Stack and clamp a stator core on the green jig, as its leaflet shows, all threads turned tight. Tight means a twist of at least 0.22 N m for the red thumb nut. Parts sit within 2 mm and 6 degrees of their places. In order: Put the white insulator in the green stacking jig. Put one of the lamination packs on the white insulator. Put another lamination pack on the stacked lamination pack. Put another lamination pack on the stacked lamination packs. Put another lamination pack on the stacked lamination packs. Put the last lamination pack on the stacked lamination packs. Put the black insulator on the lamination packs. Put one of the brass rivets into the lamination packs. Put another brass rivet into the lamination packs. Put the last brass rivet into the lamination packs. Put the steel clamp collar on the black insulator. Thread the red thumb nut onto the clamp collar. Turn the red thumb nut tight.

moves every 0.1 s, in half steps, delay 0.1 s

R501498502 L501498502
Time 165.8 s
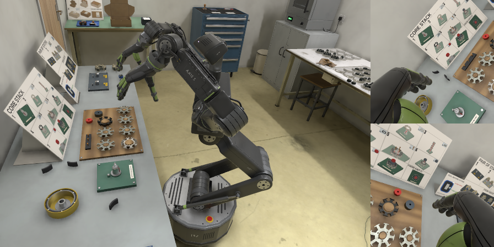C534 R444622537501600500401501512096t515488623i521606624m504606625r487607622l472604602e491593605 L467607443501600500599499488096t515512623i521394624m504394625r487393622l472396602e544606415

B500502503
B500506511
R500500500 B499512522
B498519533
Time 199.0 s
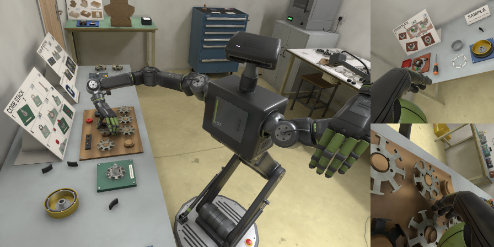C534 R417688501486593465592499461079t515500625i521593626m504594625r487594622l472595607e466636555 L584585351501600500576499565096t515512623i521394624m504394625r487393622l472396602e657584388

R499498498500498500500t500502500i500501500m500501500r500497500l500497501
Rt500511502i500498501m500501500
Rt501518501i500494501m500499500
Rt500518501i500491501m500495500
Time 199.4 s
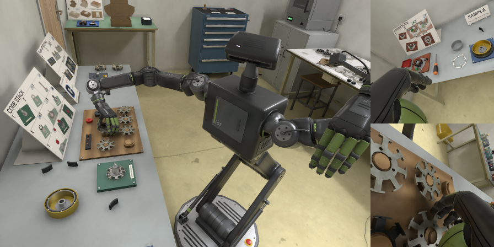C534 R417688501486593465593499462077t515501625i521593625m504594625r487588622l473587610e465636554 L584585351501600500576499565096t515512623i521394624m504394625r487393622l472396602e657584388

Ri500490501m500494500
R502488499i499489501m500493500r500499500
R502474499
R501450498
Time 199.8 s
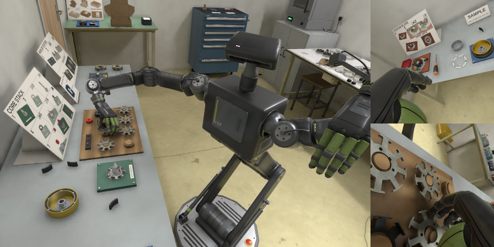C534 R417686501486593465593499462076t515502625i521592626m504593625r487588622l473587610e466636555 L584585351501600500576499565096t515512623i521394624m504394625r487393622l472396602e657584388

R502432493501504498500
R508434479502520491500e502478508
R515448458502540485500
R524464432499564477500
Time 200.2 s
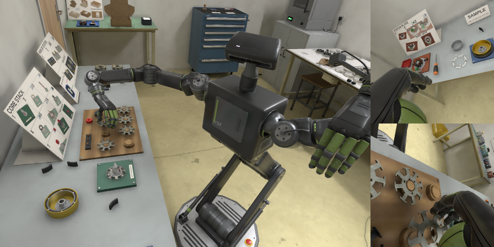C534 R419673497487594468586495449075t515502625i521592626m504593626r487588622l473587610e466632556 L584585351501600500576499565096t515512623i521394624m504394625r487393622l472396602e657584388

R531480416499582469500
R533490409501590468500
R533496407502590470500
R530498418501580477500
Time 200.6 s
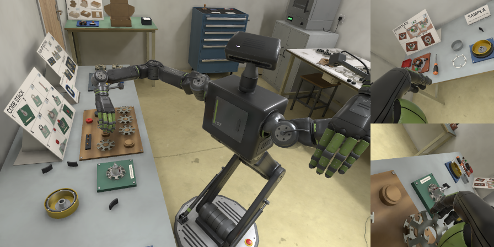C534 R425671481490597477543483411075t515502625i521592626m504593626r487588622l473587610e471629562 L584585351501600500576499565096t515512623i521394624m504394625r487393622l472396602e657584388

R526498432501568481500
R521498437502562485500
R522498439502558487500
R522496439503556489500
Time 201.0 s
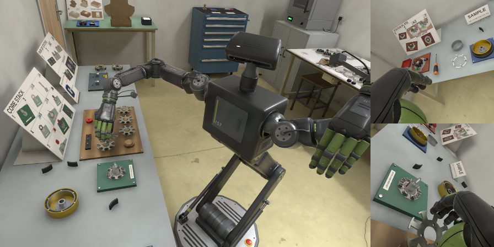C534 R431671466494598484492483402075t515502625i521592626m504593626r487588622l473587610e470629562 L584585351501600500576499565096t515512623i521394624m504394625r487393622l472396602e657584388

R522496441503558489500
R522498439503558489500
R522498435505564488500
R523498430507570489500
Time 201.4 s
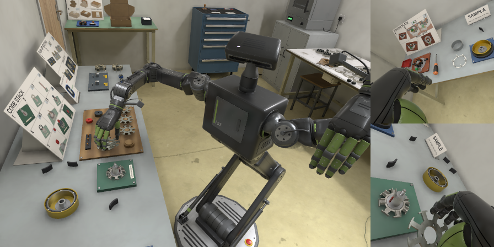C534 R436671454497599489451489414075t515502625i521592626m504593626r487588622l473587610e463635551 L584585351501600500576499565096t515512623i521394624m504394625r487393622l472396602e657584388

R526498426508574491500
R527498421510578491500
R526500427510574493500
R522510448507556496500
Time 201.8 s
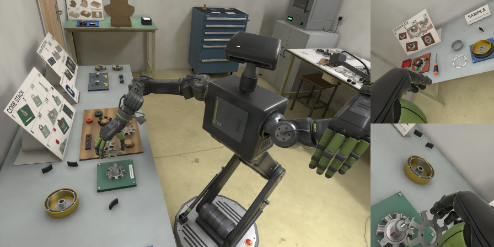C534 R441671438500600496412498453075t515502625i521592626m504593626r487588622l473588610e453644521 L584585350501600500576499565096t515512623i521394624m504394625r487393622l472396602e657584388

R514524471506534498500
R505536490e501510475
R500538500
R499526504500500500500
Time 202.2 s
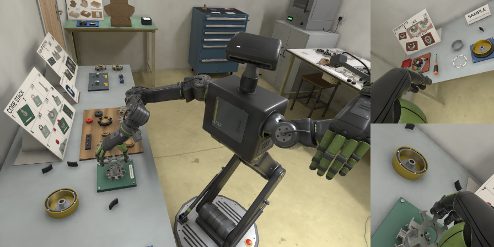C534 R444677432501600500404501473075t515502625i521592626m504593626r487588622l473588610e453646513 L584585350501600500576499565096t515512623i521394624m504394625r487393622l472396602e657584388

R501512502
hold
hold
hold
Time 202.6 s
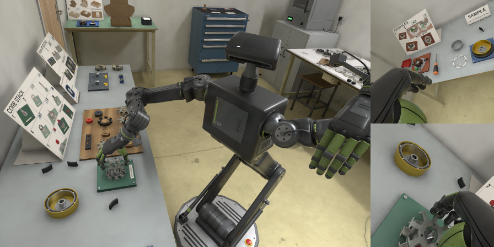C534 R444679432501600500404501473075t515502625i521592626m504593626r487588622l473588610e453647513 L584585350501600500576499565096t515512623i521394624m504394625r487393622l472396602e657584388

R499498502
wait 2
R499498504
R500498506
hold
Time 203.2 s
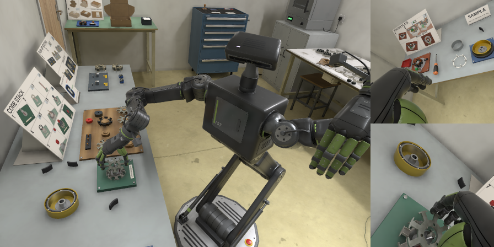C534 R443679433501600500404501473075t515502625i521592626m504593626r487588622l473588610e453647513 L584585350501600500576499565096t515512623i521394624m504394625r487393622l472396602e657584388

hold
R500504500502502499500
R500510500501504498500
R502512499
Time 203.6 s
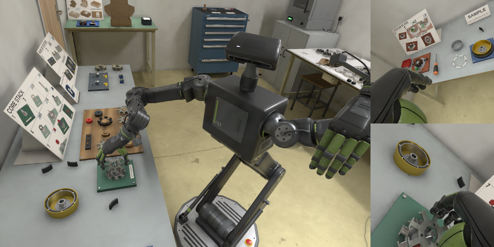C534 R444680433501600501404501474075t515502625i521592626m504593626r487588622l473588610e453648513 L584585350501600500576499565096t515512623i521394624m504394625r487393622l472396602e657584388

R500508500
R500508500
R501508502
R501510502
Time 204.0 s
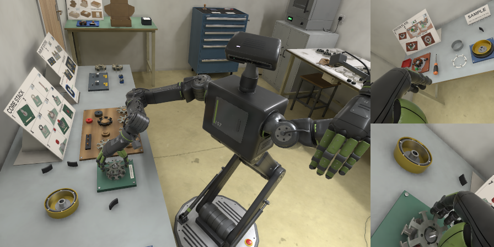C534 R444683432502600500403502474074t515502625i521592626m504591626r487588622l473588610e454649513 L584585350501600500576499565096t515512623i521394624m504394625r487393622l472396602e657584388

R499510502t500517500m501497499
R497510503t500517500i500491500m500498500r500499500l499500500
R497512503
R496512501
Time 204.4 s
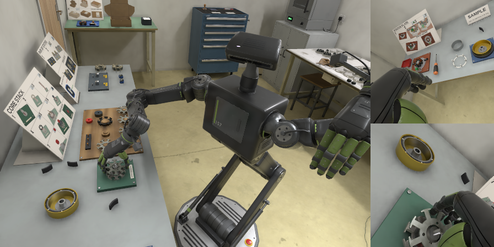C534 R444685432502600501403502474070t514504625i521590626m504587625r487587622l473587610e454650513 L585585350501600500576499565096t515512623i521394624m504394625r487393622l472396602e657584388

R496514501r500499500l500501499
R496514501i499492500
R497516503
R497516503
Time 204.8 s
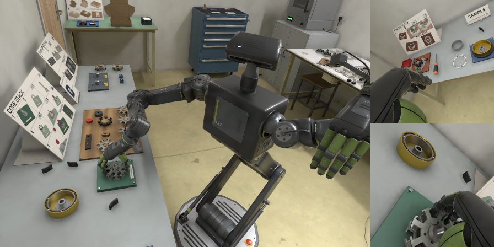C534 R444687432502600500403502474069t515504625i521589625m503587625r487586622l473585610e454651513 L585585350501600500576499565096t515512623i521394624m504394625r487393622l472396602e657584388

R496512501
hold
hold
R498510501501500498500
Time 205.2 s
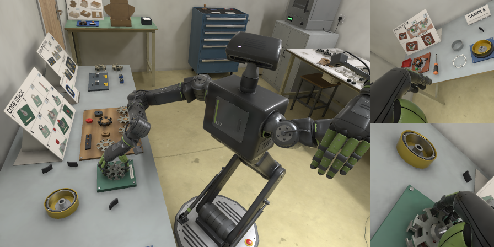C534 R444688432501600500403501475068t515505625i521589625m503587625r487586622l473584611e455651514 L585585350500600500576499565096t515512623i521394624m504394625r487393622l472396602e657584388

hold
R497508503t500512500i499494500
R497504503t500504500i500498500m500499500l500501500
R496502501t500499500i500501500m500501500r500501500
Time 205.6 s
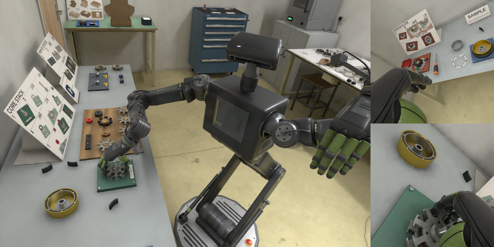C534 R444688432501600500403501475069t515504625i521590625m503587625r487586622l473584611e454651513 L585585350501600500576499565096t515512623i521394624m504394625r487393622l472396602e657584388

R498500501t500497500i500503500m500503500r500504500l500503499
R499500502t500496500i500505500m500506500r500506500l500505499
Rt500491500i500511500m501513500r500512500l500509497
Rt500489499i500508500m501512500r500511500
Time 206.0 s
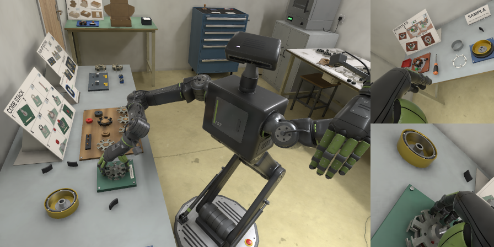C534 R444688432502600501403502475082t515498625i521596625m503594625r487592622l473589609e454651513 L584585350501600500576499565096t515512623i521394624m504394625r487393622l472396602e657584388

R499490502500498500500t500493499i500504500m501507500l499510496
R499484502498496501500t501500500m500501500l499507497
R499482502498496501500t500503500m500498500
R499484502498496501500
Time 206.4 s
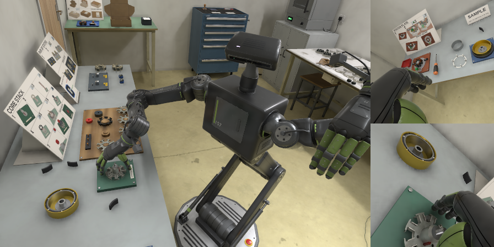C534 R444686433501600500404501473092t515493624i521600625m504601625r487600622l472599605e454650514 L584585350501600500576499565096t515512623i521394624m504394625r487393622l472396602e657584388

R499488502t500501500
R499492502500498500500
hold
hold
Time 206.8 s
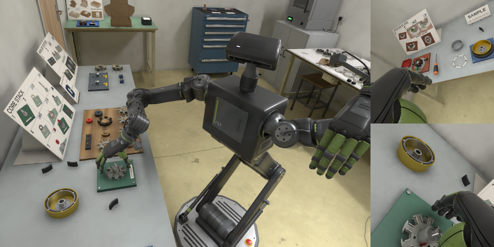C534 R443684433501600500404501471091t515494624i521600625m504600625r487600622l472599605e454649515 L584585350501600500576499565096t515512623i521394624m504394625r487393622l472396602e657584388

hold
R501494502
R501488502
R501472502
R500456506
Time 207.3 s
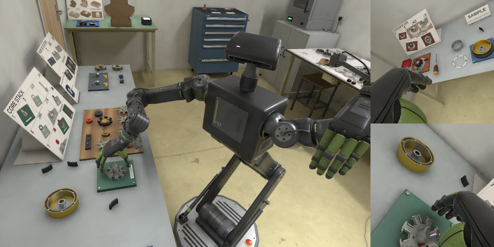C534 R443681433501600500404501471090t515494624i521600625m504599625r487600622l472599605e454648514 L584585350501600500576499565096t515512623i521394624m504394625r487393622l472396602e657584388

R499446525500498500500e494472521
R499446552500496500500e497466551
R496454585500494500500
R496470612500492500500
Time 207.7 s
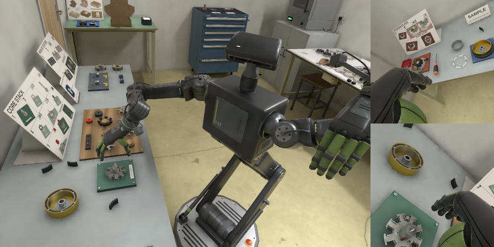C534 R443671443501600500405501468090t515494624i521600625m504599625r487600622l472599605e453642525 L584585350501600500576499565096t515512623i521394624m504394625r487393622l472396602e657584388

R496484626499490498500
R497494630499490498500
R495498631500490500500
R495500631500490500500
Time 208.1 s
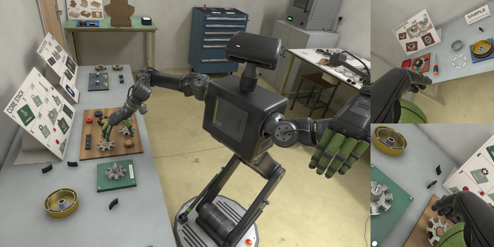C534 R442669474501600499408500460090t515494624i521600625m504599625r487600622l472599605e467631557 L584585351501600500576499565096t515512623i521394624m504394625r487393622l472396602e657584388

R497500630500490500500
R498506626502492499500e633404596
R496518606500494500500e612432560
R495534581500496500500
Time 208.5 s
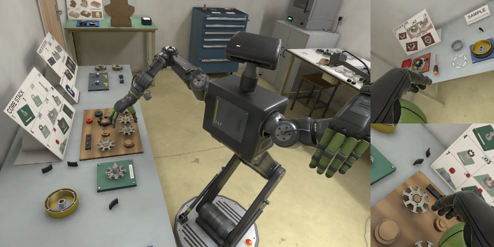C534 R443671497501600500411501455090t515494624i521600625m504599625r487600622l472599605e493611578 L585585351501600500576499565096t515512623i521394624m504394625r487393622l472396602e657583388

R494552550500496500500
R497564524
R498564509
R499552502502500499500
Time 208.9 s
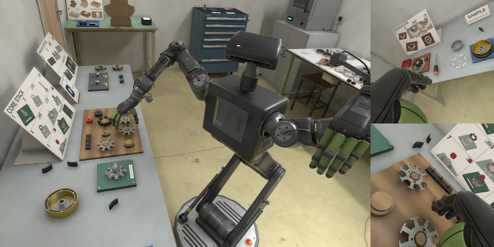C534 R442683504501600499411500454090t515494624i521600625m504599625r487600622l472599605e497609579 L584585351501600500576499565096t515512623i521394624m504394625r487393622l472396602e657583388

R500532500
R499516498
hold
hold
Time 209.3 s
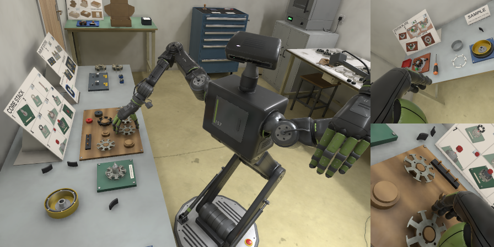C534 R442688504501600500411501454090t515494624i521600625m504599625r487600622l472599605e495610579 L584585351501600500576499565096t515512623i521394624m504394625r487393622l472396602e657583388

hold
hold
hold
R498500494
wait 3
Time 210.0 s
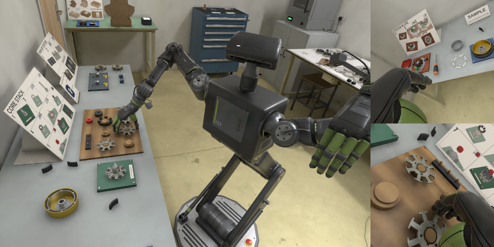C534 R442688504501600500411501454090t515494624i521600625m504599625r487600622l472599605e495611578 L584585351501600500576499565096t515512623i521394624m504394625r487393622l472396602e657583388

Rt500511500i500489500m500488500r500489500l500491504
R498498501t500512500i500487500m500487500r500488500l500490504
Rt500511500i500488500m500487500r500488500l500490503
Rt500502500i500501500m500500501r500496500l500497501
R499498498t500510501i500499500m501500500
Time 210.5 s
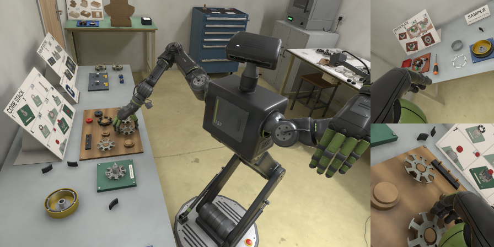C534 R442688504501600500411501454077t515499624i521590625m504590625r487588622l472588609e495610579 L584585351501600500576499565096t515512623i521394624m504394625r487393622l472396602e657583388

R499496498t500518502i500495501m500498500
R499488498t500519501i500492501m500495499
R499474498t501518500i500489500m500492499r500499500l500498500
R501452496i499488501r500498500
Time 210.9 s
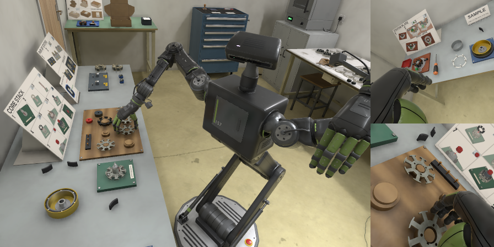C534 R442686504501600500411501454076t515502625i521593625m504594625r487588622l472590609e496610579 L584585351501600500576499565096t515512623i521394624m504394625r487393622l472396602e657583388

R500434487500502500500t501516500
R498434459500504500500t501517500i499490501
R500448425500506500500
R501468391499508498500
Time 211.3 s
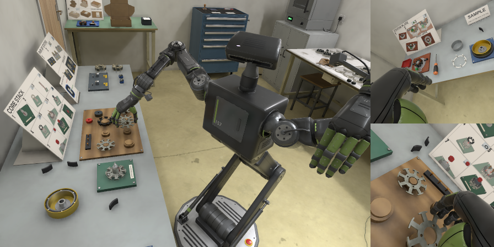C534 R442674498501600500410501455075t516502625i521592626m504592625r487587622l472588609e491612577 L585584351501600500576500565096t515512623i521394624m504394625r487393622l472396602e657583388

R500482368499510498500
R502494360500512500500
R504498361500512500500t499518500r501498500e383602353
R504498361500512500500e406576340
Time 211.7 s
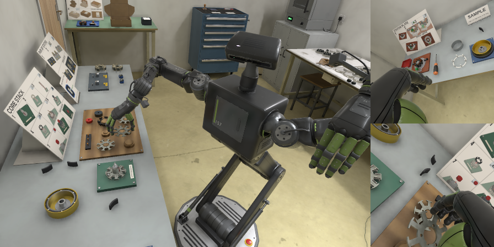C534 R443671471501600499407501462075t516502625i521592626m504592625r487587622l472588609e464634553 L584585351501600500576499565096t515512623i521394624m504394625r487393622l472396602e657583388

R506498358501510502500e430560329
R507498369501510502500e454542340
R507500383500508500500e474526366
R504508415500506500500e488514405
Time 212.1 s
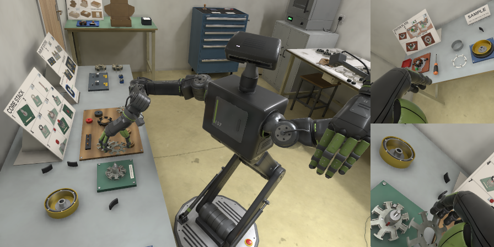C534 R443670442501600500405501470075t515502625i521592626m504593625r488586622l472588609e453643519 L584585350501600500576499565096t515512623i521394624m504394625r487393622l472396602e657584388

R502518451501504502500
R500532479
R501540496
R501532502
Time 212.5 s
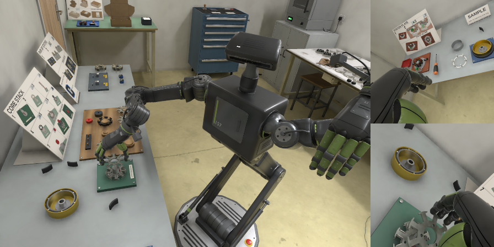C534 R444676432501600500404501473075t515502625i521592626m504593625r488586622l472588609e453647512 L584585350501600500576499565096t515512623i521394624m504394625r487393622l472396602e657584388

R501516502
hold
hold
hold
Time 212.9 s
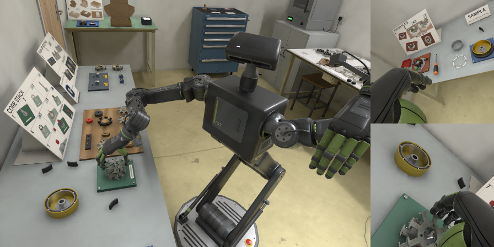C534 R444679432501600500404501473075t515502625i521592626m504593625r488586622l472588609e453648512 L584585350501600500576499565096t515512623i521394624m504394625r487393622l472396602e657584388

R499498502
hold
R499498504
hold
R501498504
hold
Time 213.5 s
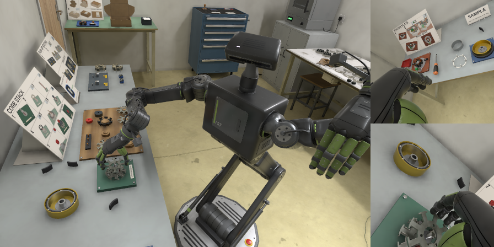C534 R444679432501600500404501473075t515502625i521592626m504593625r488586622l472588609e453648513 L584585350501600500576499565096t515512623i521394624m504394625r487393622l472396602e657584388

hold
R500504500
R500508500501498502500
R501508502
R501508502
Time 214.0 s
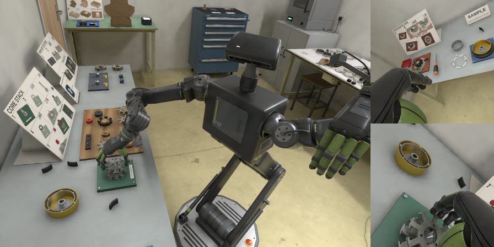C534 R444680432500600500404500472075t515502625i521592626m504593625r488586622l472588609e453648513 L584585350501600500576499565096t515512623i521394624m504394625r487393622l472396602e657584388

R501508502
R501508502
R501508502
R498510501
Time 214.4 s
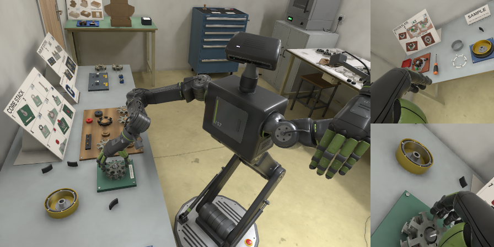C534 R444683432500600500404500472075t515502625i521592626m504593625r488586622l472588609e454649513 L584585350501600500576499565096t515512623i521394624m504394625r487393622l472396602e657584388

R498512501
R501514502
R501514502
R501514502
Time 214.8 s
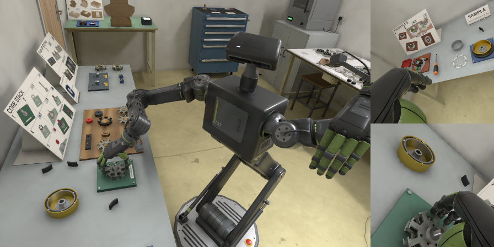C534 R444686432500600500404500472075t515502625i521592626m504592625r488586622l472588609e454651514 L584585350501600500576499565096t515512623i521394624m504394625r487393622l472396602e657584388

R499510502t501518500i500490500r499498500
R499506502
hold
hold
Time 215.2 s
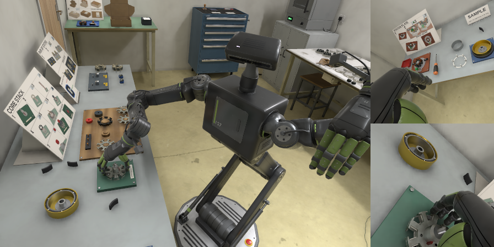C534 R444688432500600500404500472075t516502625i521592625m504592625r487586622l472588609e455651514 L584585350501600500576499565096t515512623i521394624m504394625r487393622l472396602e657584388

hold
R500502500t500509500i500495500m500496500r500499500
Rt499500500i500500501m500500501r500501500
Rt500498500i500502500m500502500r500502500l500501500
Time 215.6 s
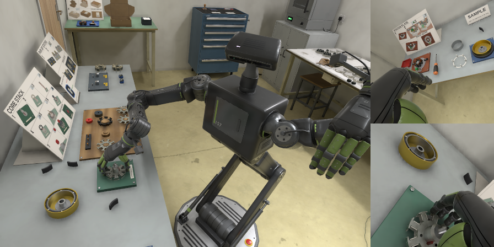C534 R444688432500600500404500472078t516500624i521593626m504593625r486586622l472588609e455652514 L584585350501600500576499565096t515512623i521394624m504394625r487393622l472396602e657584388

Rt500496500i500504500m500504500r500505500l500502500
Rt500494500i500507499m500507499r500512500l500508498
R501496502i500506500m500506500r501512500l501509497
R501478502m500503500l500509496
R499454504
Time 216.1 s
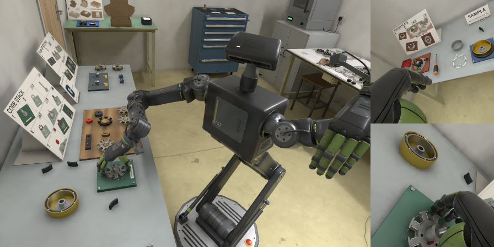C534 R444688432500600500404500472091t515494624i521600625m504600625r487598622l472596607e454651514 L584585350501600500576499565096t515512623i521394624m504394625r487393622l472396602e657584388

R497438511e490468503
R497432526
R494438558500502500500
R491454590499504498500
